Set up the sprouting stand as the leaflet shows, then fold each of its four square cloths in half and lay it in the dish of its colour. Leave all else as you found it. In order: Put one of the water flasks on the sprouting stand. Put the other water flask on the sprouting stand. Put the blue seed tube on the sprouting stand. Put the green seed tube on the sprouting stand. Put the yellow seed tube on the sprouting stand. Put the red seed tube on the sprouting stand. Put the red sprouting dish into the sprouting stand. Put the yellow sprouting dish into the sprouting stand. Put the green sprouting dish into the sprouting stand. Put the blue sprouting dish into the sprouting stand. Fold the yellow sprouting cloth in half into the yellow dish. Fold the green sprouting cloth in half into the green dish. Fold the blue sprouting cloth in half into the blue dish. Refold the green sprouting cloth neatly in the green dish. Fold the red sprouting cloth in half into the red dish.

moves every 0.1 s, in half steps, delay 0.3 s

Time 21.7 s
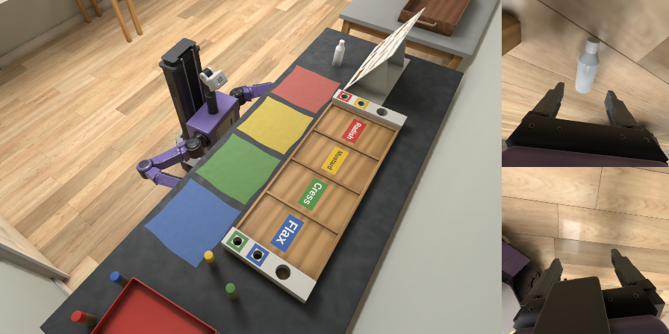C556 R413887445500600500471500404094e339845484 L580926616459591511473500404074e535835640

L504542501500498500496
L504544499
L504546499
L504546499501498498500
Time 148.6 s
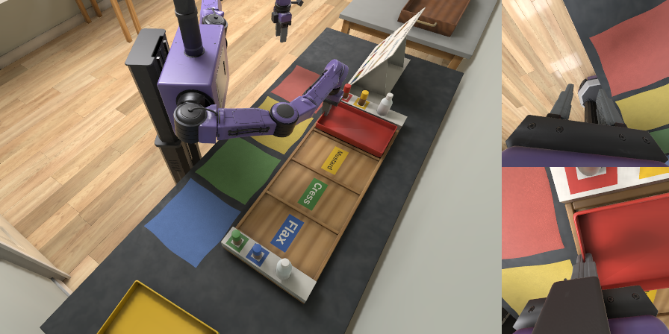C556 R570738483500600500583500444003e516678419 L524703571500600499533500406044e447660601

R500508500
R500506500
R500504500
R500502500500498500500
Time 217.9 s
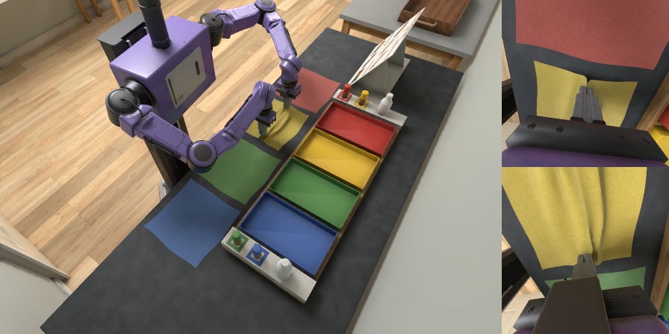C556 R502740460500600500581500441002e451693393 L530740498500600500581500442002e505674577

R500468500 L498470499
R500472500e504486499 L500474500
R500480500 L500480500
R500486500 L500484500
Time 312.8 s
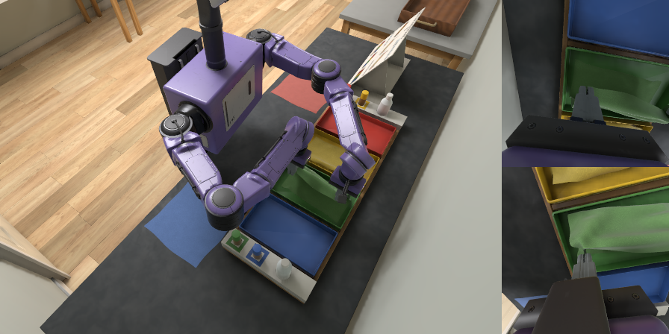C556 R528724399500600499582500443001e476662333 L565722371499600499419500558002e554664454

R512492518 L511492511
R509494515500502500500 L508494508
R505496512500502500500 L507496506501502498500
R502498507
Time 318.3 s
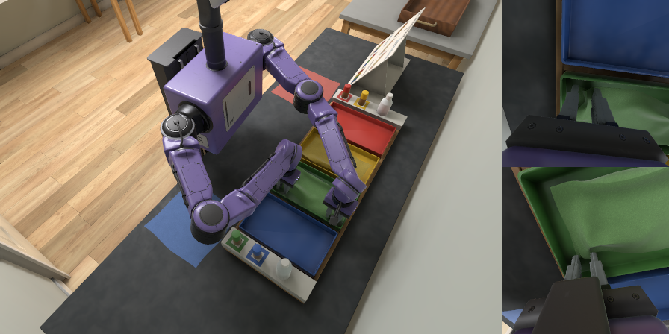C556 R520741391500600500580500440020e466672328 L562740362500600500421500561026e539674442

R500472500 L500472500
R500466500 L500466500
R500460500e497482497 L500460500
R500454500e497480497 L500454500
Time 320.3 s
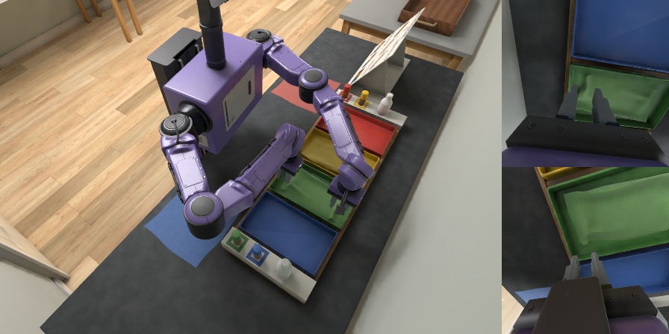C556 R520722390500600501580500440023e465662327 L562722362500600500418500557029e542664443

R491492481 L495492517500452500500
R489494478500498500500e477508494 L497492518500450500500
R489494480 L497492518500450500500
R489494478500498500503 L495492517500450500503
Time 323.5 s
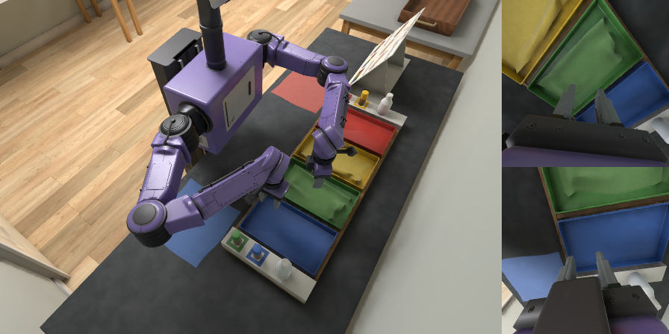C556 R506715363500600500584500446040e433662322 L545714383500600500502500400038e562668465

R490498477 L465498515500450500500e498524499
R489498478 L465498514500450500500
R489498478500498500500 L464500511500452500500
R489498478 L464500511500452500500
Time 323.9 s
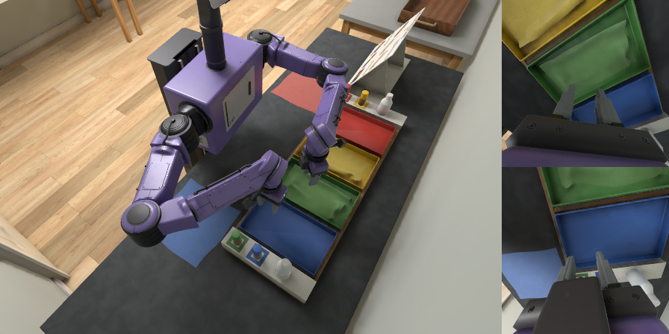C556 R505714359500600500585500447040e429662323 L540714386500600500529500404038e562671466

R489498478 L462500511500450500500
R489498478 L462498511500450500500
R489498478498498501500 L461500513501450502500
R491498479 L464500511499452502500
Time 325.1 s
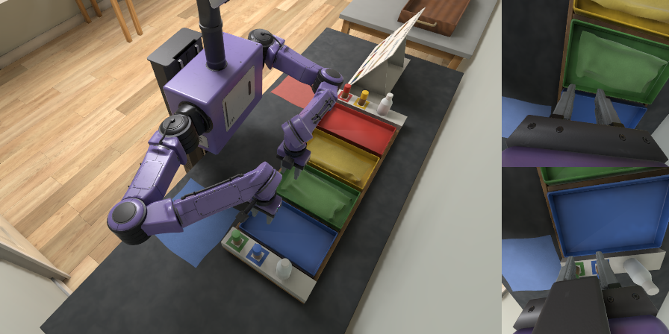C556 R500714350500600500586500449040e421664324 L524714390500600500586500448038e560680464

hold
hold
B499500502
B498500508
B495500518
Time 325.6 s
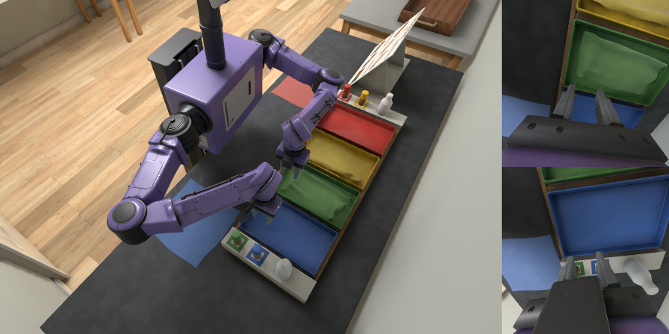C556 R500714350500600500586500449040e421664324 L524714391500600500587500450038e560680464

B492500528
R501498502 B489500538
L501498504 B486499546
B484499555
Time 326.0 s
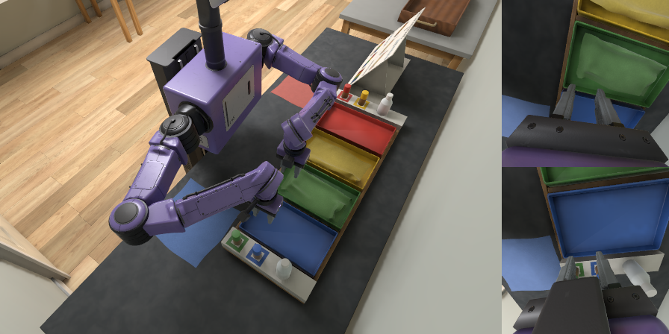C556 R502714351500600500587500451040e423664324 L525714392500600500588500452038e559680466

B482499562
B480499568
R501500502 B478499574
B477498579
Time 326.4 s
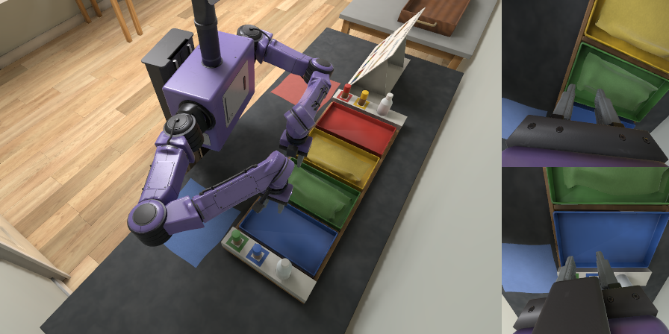C556 R510714360500600500593500462040e435664324 L528714404500600500593500463038e552680482

B475498584
B474498586
L499500502 B474498586
B475498588
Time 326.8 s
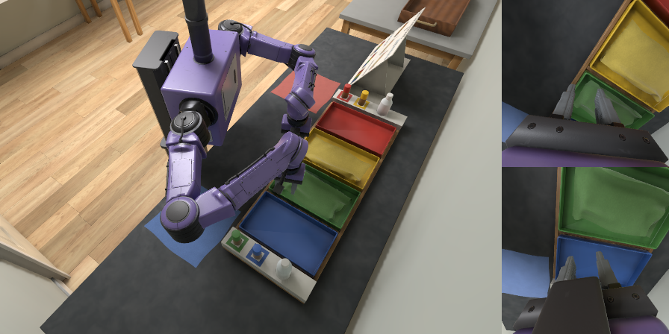C556 R521714377500600500598500482040e455663326 L529714424500600500598500482038e537680505

B475498587
R500500500500498500500 B475498585
B475498582
B476498579
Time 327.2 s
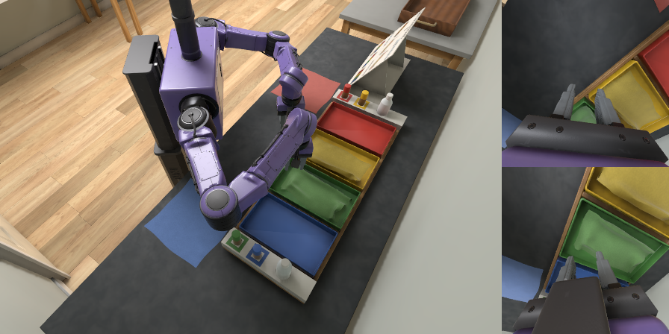C556 R528714400500600500600500506040e477663334 L525714447500600500600500507038e514680528

B478498574
L501500498 B480498567
R502500499 B482499560
B485499552
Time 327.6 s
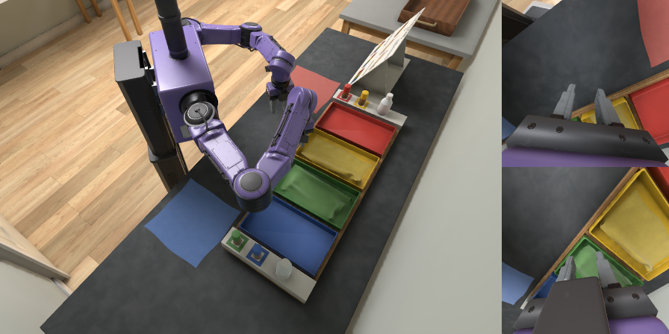C556 R530714423500600500595500530040e496663347 L516714468500600500595500530038e486680543

B487499545
R501500498 B490499536
R501500498500502500500 B492499527
L501500498 B495499517
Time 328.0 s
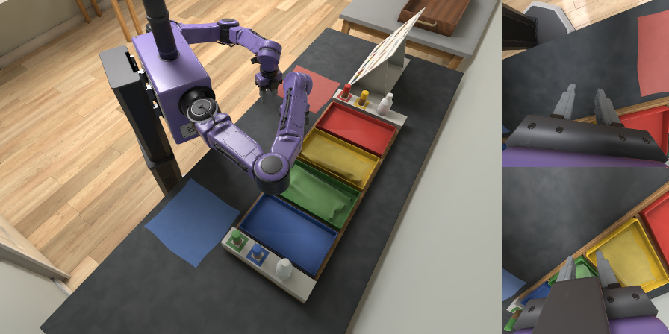C556 R528714440500600499589500546040e507663359 L507714482500600500589500546038e464680551

hold
B499499497
B499499488
B497499478
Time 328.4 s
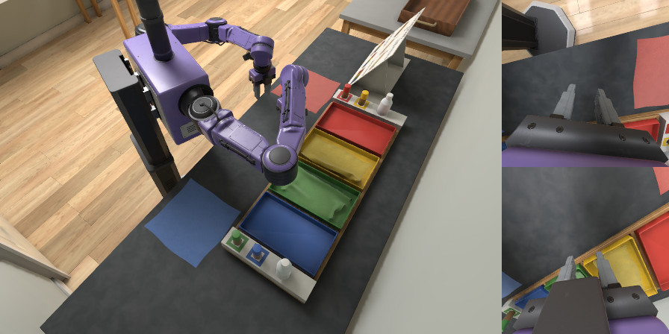C556 R526714447500600499585500553040e512663365 L501714488500600500585500553038e453680553

R499500498 B495500468
L499498496 B494500459
R497500495 B493500450
B492500443
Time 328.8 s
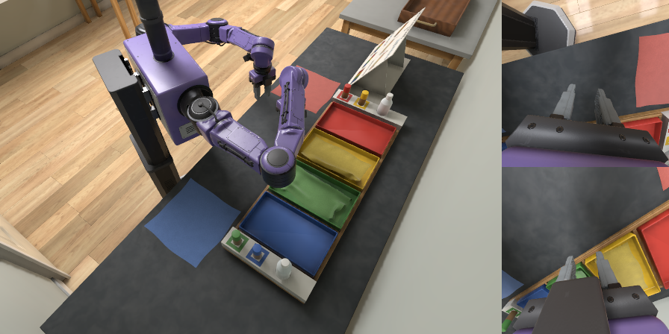C556 R526714444500600499586500550040e509663362 L502714485500600500586500551038e455680551

B490500436
B489500430
R498498499 B489500423
L499500498 B488500418
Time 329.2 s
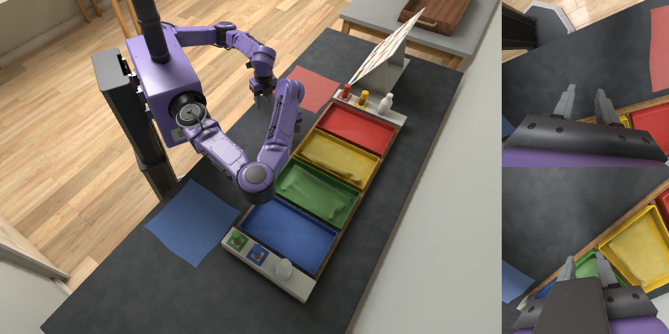C556 R521714427500600500592500539040e493664348 L502714471500600500592500540038e465680543

B487500414
B487501411
R498498499 L498500499500502500500 B487501407
B486501407
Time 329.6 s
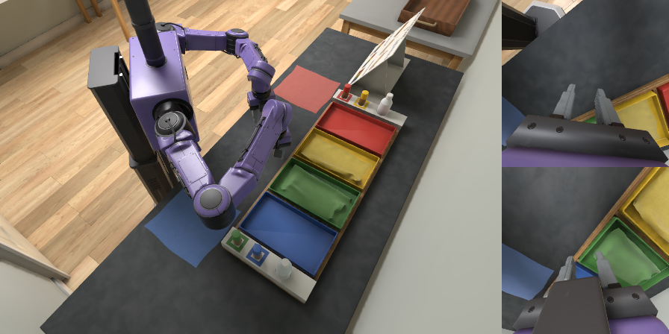C556 R509714403500600500598500519040e466664332 L500714450500600500598500520038e477680528

R498500499 B486501408
L499498502 B487501409
B487501412
B487501416
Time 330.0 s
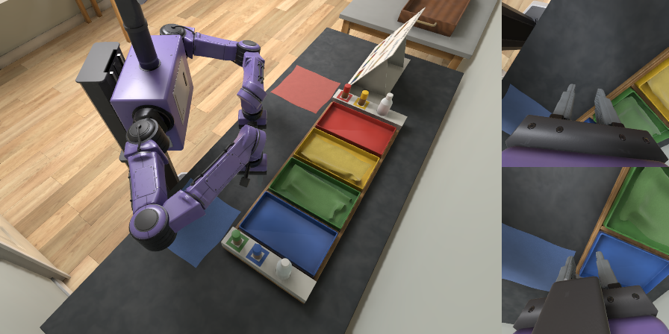C556 R489714378500600500600500495040e430664319 L491714426500600500600500495038e488680507

B488501420
B489500424
B490500431
B490500438
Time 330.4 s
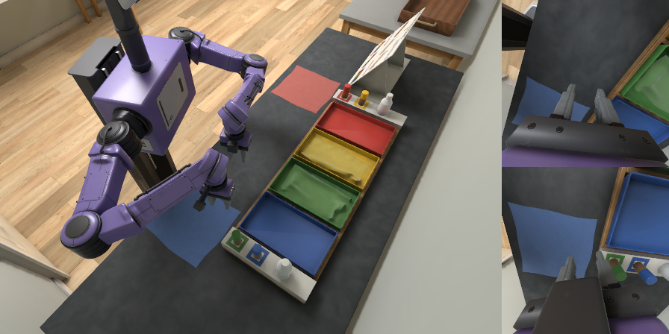C556 R463714360500600500596500471040e392664316 L477714405500600500596500471038e494680485

L501500502 B491500446
R501498502 B493500454
B495500463
R504500501 B496500473
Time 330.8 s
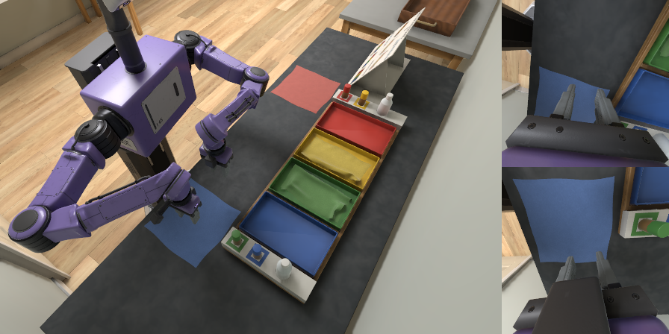C556 R440714349500600500589500453040e362664320 L462714391500600500588500453038e494680466

L504502501500498500500 B497500484
R504500501 L503500503 B498500493
hold
hold
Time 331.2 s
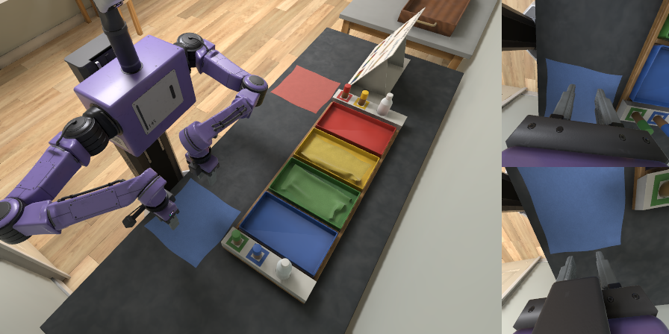C556 R426714345500600500583500444040e345664325 L453714385500600500583500444038e493680455

hold
hold
hold
R498510499 L500508500
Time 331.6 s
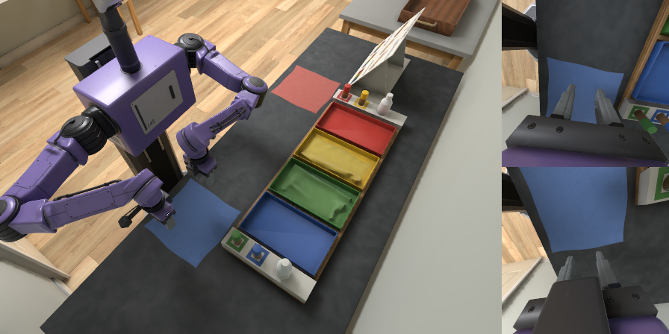C556 R425714345500600500582500443040e343664326 L452714384500600500582500443038e492680454

R498520499 L498518499
R497536497 L499534498500502500500
R497546497 L497546495
R495556495 L497556495
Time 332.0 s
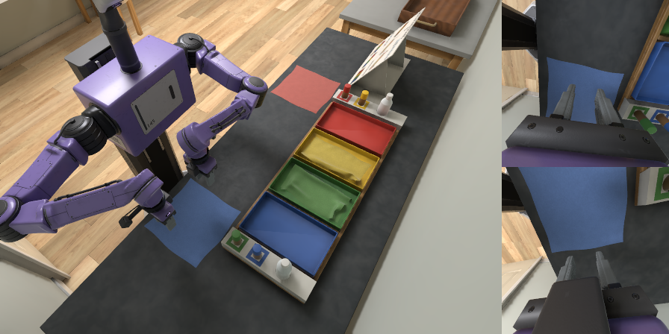C556 R425714345500600500582500443040e343664326 L452714384500600500583500444038e492680455

R495560495 L496562493
R493564494501502498500 L496564493
R493564496 L496566493500502500500
R495566497 L497566495
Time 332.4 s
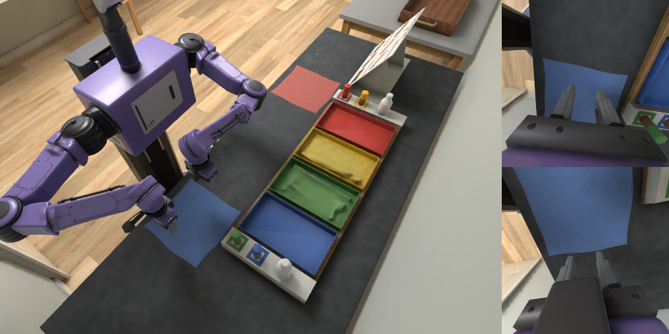C556 R424722345499600500582500443040e343665326 L451722384500600500582500443038e492684455

R497564497 L497564497
R498560499 L498560499
R500550500 L500552500
R500538500 L500540500
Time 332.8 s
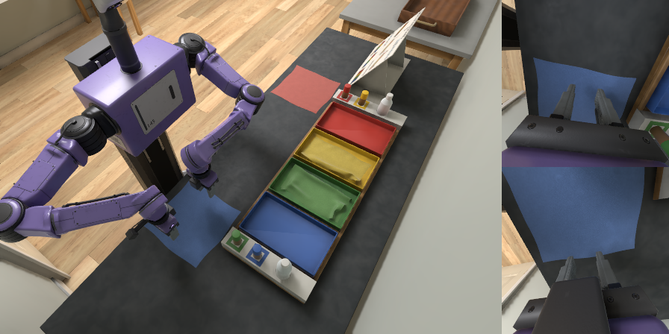C556 R423732344500600500582500442040e342667327 L451732383500600500582500442038e490690455

R500528500 L500530500
R500524500 L500524500
R500524500 L500522500
R500522500 L499522502
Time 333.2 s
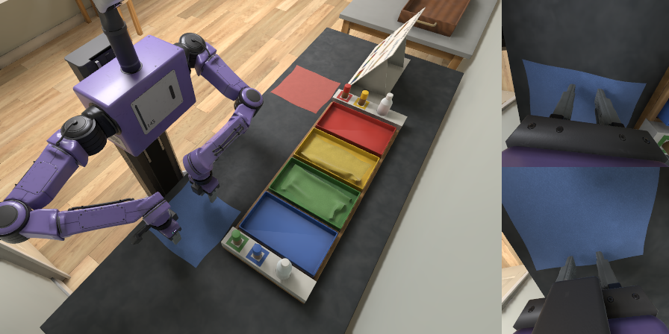C556 R423740344500600500582500442040e343668326 L451741382500600500582500442038e488695457

R500520500 L500520500
R499516502 L502516501
R500514500 L500514500
hold
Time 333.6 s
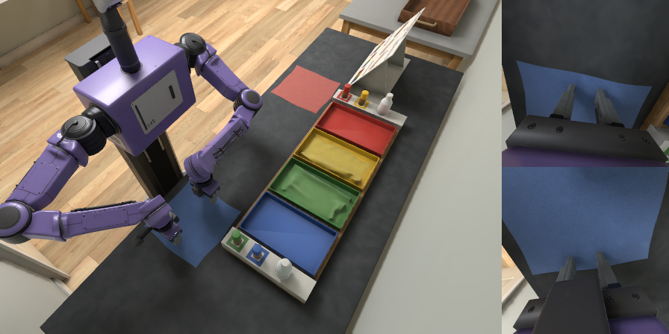C556 R423744344500600500582500442040e344669326 L451744382500600500582500442038e487697457

R500504500
hold
hold
L500500500
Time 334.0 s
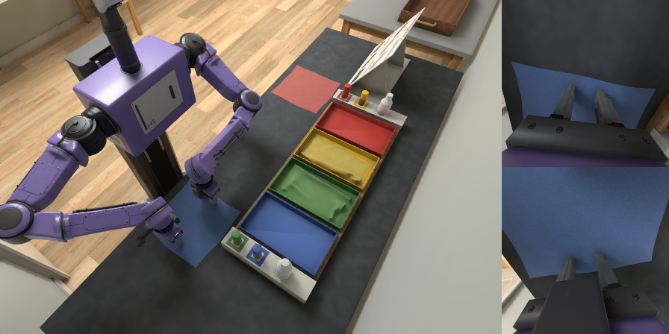C556 R423746344500600500582500442040e344669326 L451746382500600500582500442038e487698458

R500502500 L500504500
R500504500 L500506500
R500506500 L500508500
R500506500 L500508500
R500506500 L500508500
R500508500500500500497
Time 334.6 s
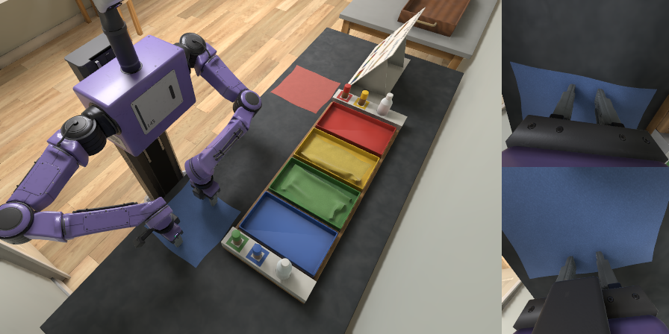C556 R423747344500600500582500442040e344669326 L451747382500600500582500442038e487699458

R500508500500500500490
hold
R502506499500500500509
L500506500
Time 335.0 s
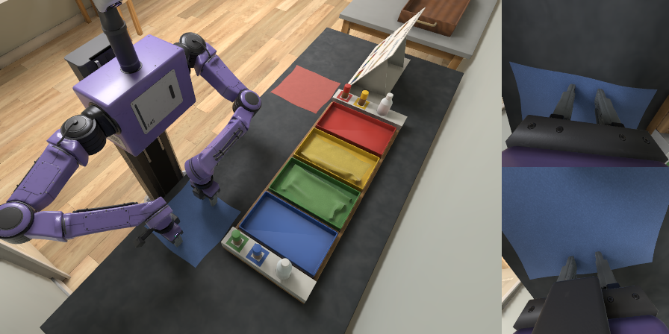C556 R423747344500600500582500442031e344669326 L451747382500600500582500442038e487699458

hold
R500504500500500500495 L502506501500500500497
hold
hold
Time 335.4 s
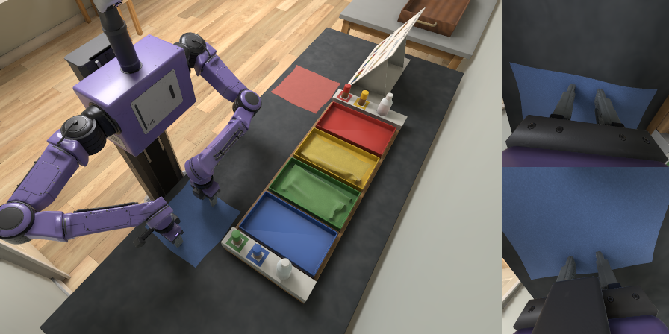C556 R423747344500600500582500442040e345669326 L451747382500600500582500442038e487699458

hold
R500506500500500500496 L502506501500500500495
hold
hold
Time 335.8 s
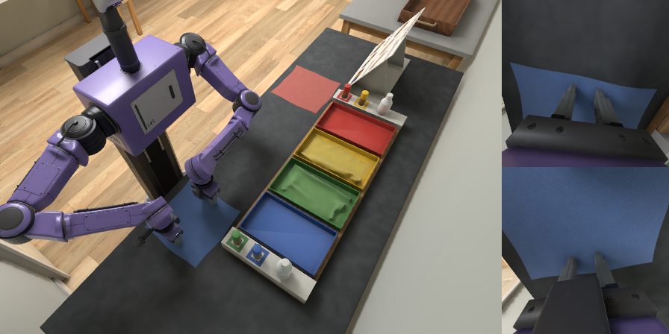C556 R423747344500600500582500442035e345669326 L451747382500600500582500442036e487699458

hold
R501504498502500501495 L502508501500500500496
hold
R502506499
L502506501
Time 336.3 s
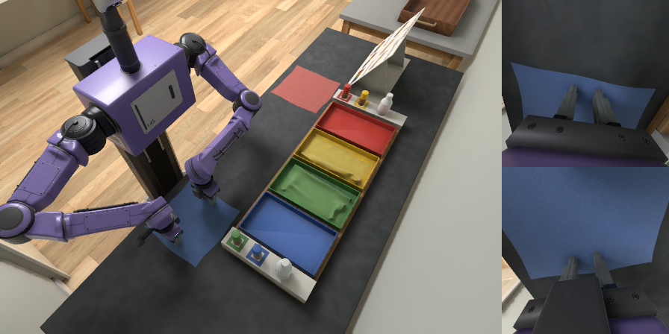C556 R423747344500600500582500442032e345669326 L451747383500600500582500442032e487699458

R501506498500500500496 L502506501500500500495
hold
L502508499
hold
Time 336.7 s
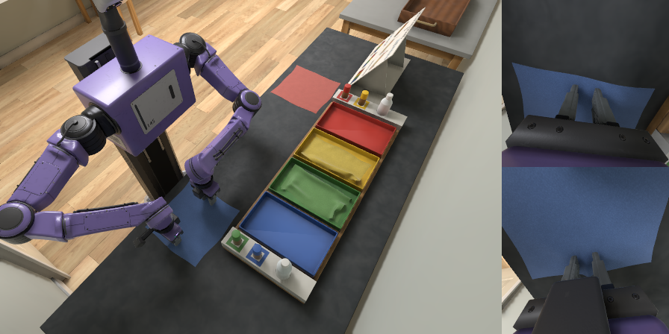C556 R423747344500600500582500442027e345669326 L450747383500600500582500442028e487699458

R500506500500500500495 L502506499500500500495
hold
hold
hold
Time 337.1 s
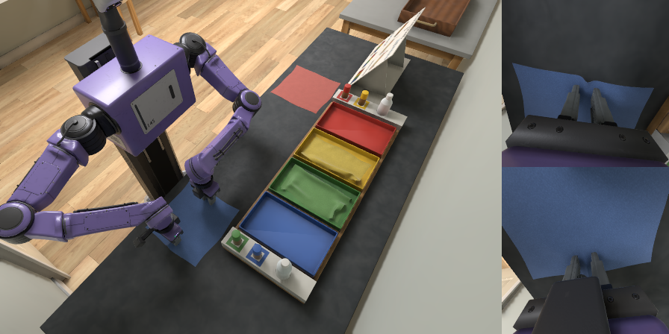C556 R423747344500600500582500442020e345669326 L450747383500600500582500442020e487699458

R501506498500500500496 L502508499500500500495
hold
hold
L502506501
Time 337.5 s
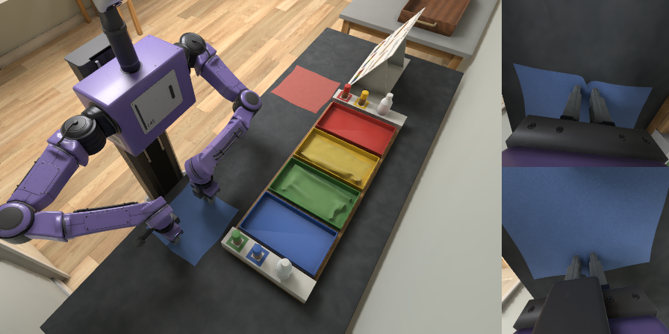C556 R423747344500600500582500443017e345669326 L450747383500600500581500442016e487699458

R501506498500502500496 L502506501500500500497
hold
L502508499
hold
R502506499500500500493 L502508499500500500493
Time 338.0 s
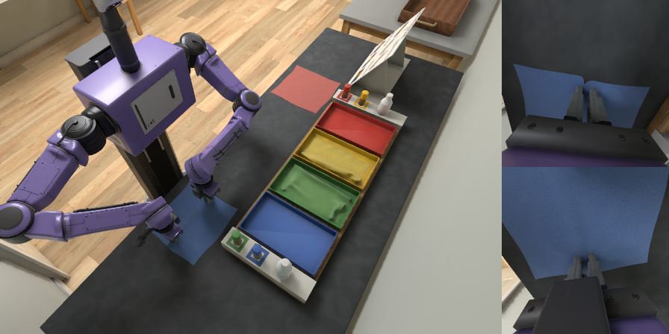C556 R423747344500600500582500443014e345669326 L450747383500600500581500442014e487699458

R503506497500500500493 L502508501500500500493
R501506496 L502506501
hold
hold
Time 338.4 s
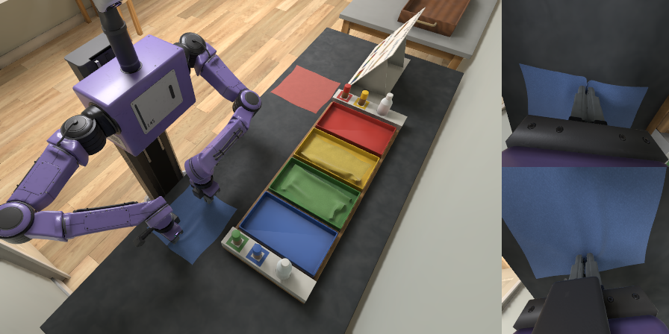C556 R423747344500600500582500442008e345669326 L450747382500600500581500442004e487699458

L502508501500498500495
hold
hold
L502508501502500501500
hold
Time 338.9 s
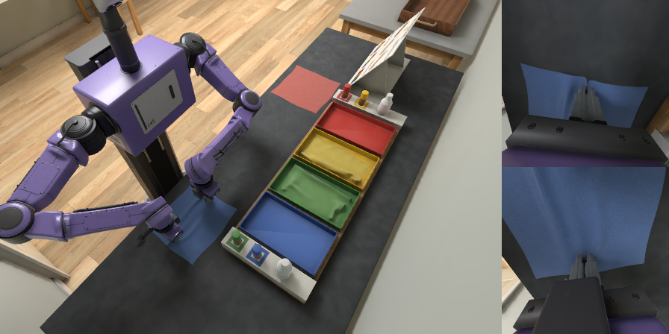C556 R423747344500600500582500442007e344669326 L450747383500600499582499442002e487699458

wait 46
R501500496 L502502501
R501494496 L502496501
R499486496 L502488501
R499476498500500500495 L502478501
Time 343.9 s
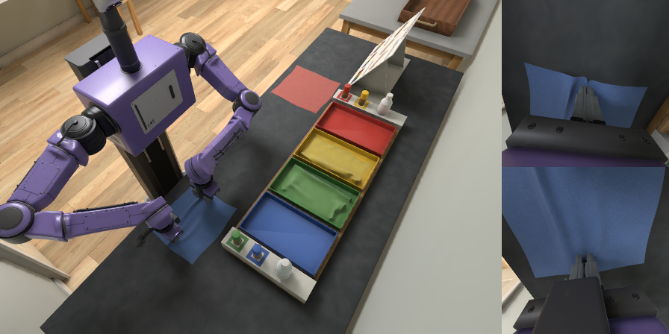C556 R423747344500600500582500442007e344669326 L450747383500600500582500442002e487699458

R498468499 L502470501
R499466502 L499466502
R500466500 L500464500
R500466500 L500464500
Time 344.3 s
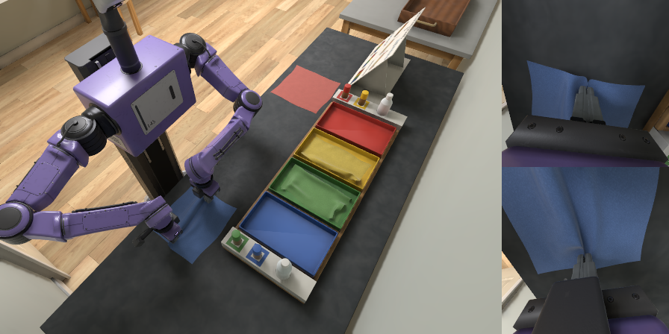C556 R423745344500600500582500442002e344669326 L451745382500600500582500442002e487698458

R500464500 L500464500
R500464500 L499464502
R500466500 L500466500
R500472500 L500472500
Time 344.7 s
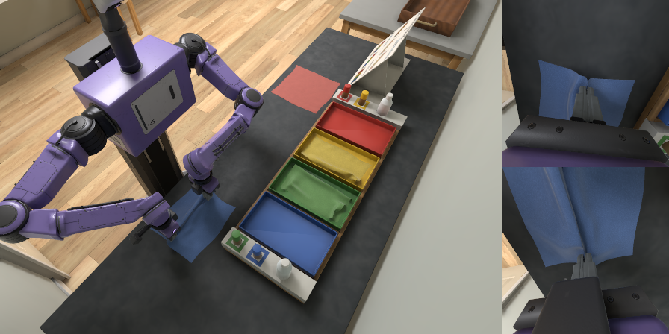C556 R423739344500600500582500442002e343668326 L451739382500600500582500442002e488695457

R500478500 L500478500
R500486500 L500484500
hold
R500496500
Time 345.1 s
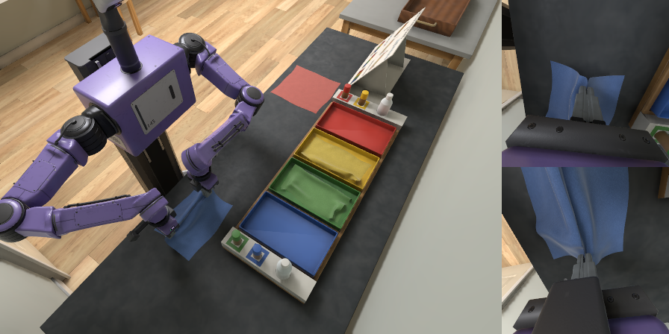C556 R423734344500600500582500442002e342667327 L451734382500600500582500442002e489692456

hold
hold
hold
hold
R500492500 L500490500
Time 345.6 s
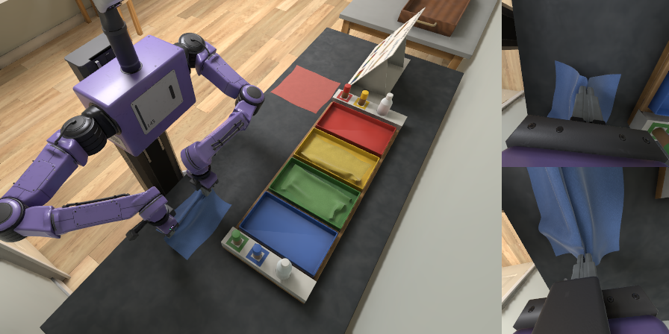C556 R423732344500600500582500442002e341667327 L451733382500600500582500442002e489691456

R500482500499500502500 L500480500
R502468501 L500466500
R501456502 L500456500
R501446502 L500446500
R499442502 L500440500
R499438502500502500500 L500438500
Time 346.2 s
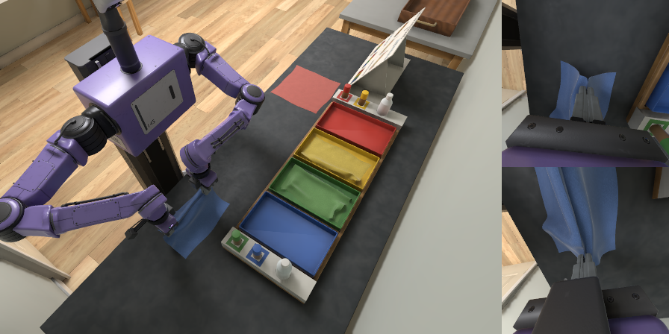C556 R423729344500600500582500442002e342666327 L451729382500600500582500442002e490689455

R501438502 L501438498500502500500
R500440506498506499500 L507440498500506500500
R499442510498512499500 L514440495498512499500
R500444515499520498500 L525444492499520498500
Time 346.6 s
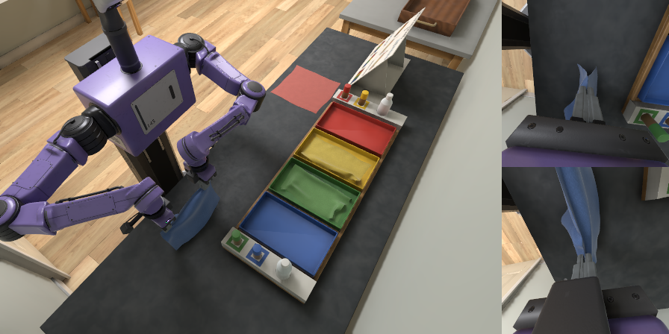C556 R423720344500600500581500442002e341665327 L451720382500600500582500442002e491684454

R499448518499528498500 L534448490497528497500
R500454523497532497500 L539454487497532495500
R502460525495536497500 L541460484495536497500
R502466530495538497500 L542466482495538495500
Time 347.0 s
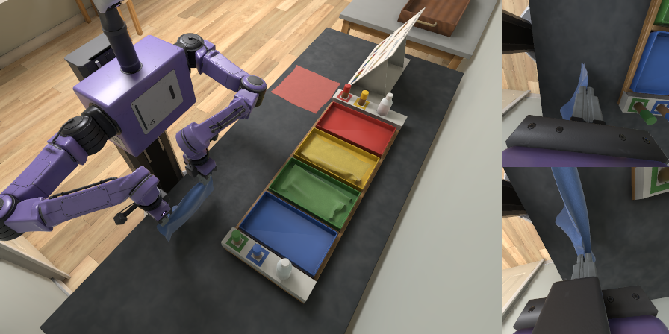C556 R423710346501600499577499436002e341663327 L453710381501600499577499436002e492677453

R502472530495538497500 L542470482495538497500
R504478532495538497500 L540476482493538496500
R506482533495538497500 L541482480493538496500
R508486533495538497500e527488493 L539486479493538496500
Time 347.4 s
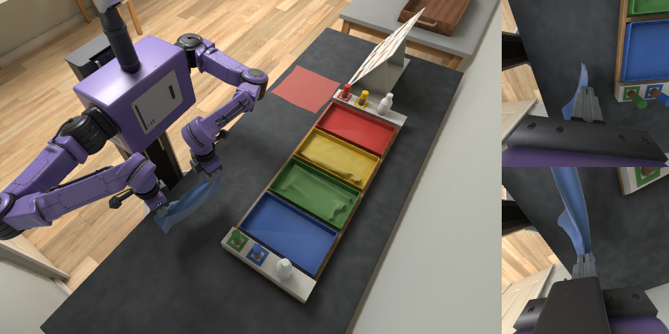C556 R423704350502600496563495422002e343660326 L459704379503600497563496422002e493671454

R508488533495538497500 L537490479495538497500
R510492534495538497500 L535492478495538497500
R511494536495538497500 L533494476493538496500
R513496537494540498500 L531496475492538498500
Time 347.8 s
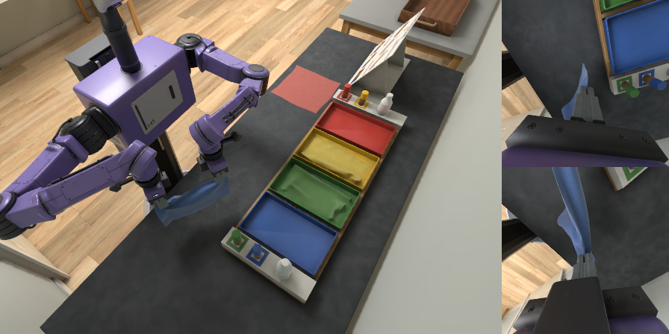C556 R424701355503600492545491411002e346658326 L466701376503600493545492411002e494667455

R515498537494540498500 L531498477492538498500
R515500535494538498500 L529498477492540498500
R517500536494538498500 L527500476494540498500
R519498536494538498500 L525498476494538498500
